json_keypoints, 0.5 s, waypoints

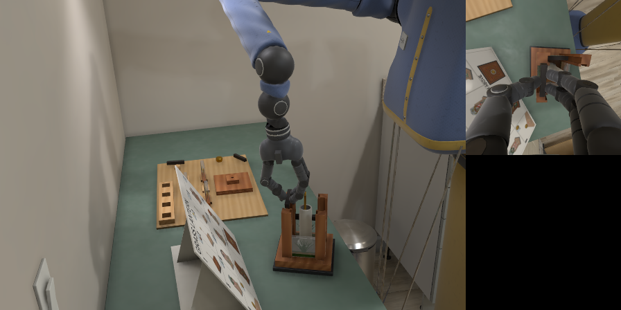R 518 141 200, -13 -6 -99, -95 30 10, 7, tips 0 -15 176, 15 14 178, -15 14 178. Base. Camera 707 1293 850, -4 -91 -41, -100 7 -6
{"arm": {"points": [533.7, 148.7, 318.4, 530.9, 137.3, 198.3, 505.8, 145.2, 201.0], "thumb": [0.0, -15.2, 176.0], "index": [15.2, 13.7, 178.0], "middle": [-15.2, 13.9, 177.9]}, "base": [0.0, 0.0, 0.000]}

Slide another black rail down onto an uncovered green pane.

{"arm": {"points": [532.3, 144.3, 313.4, 527.5, 139.6, 193.2, 508.5, 145.5, 195.4], "thumb": [0.0, -1.6, 170.3], "index": [15.2, 2.1, 173.3], "middle": [-15.2, 2.2, 173.2]}}
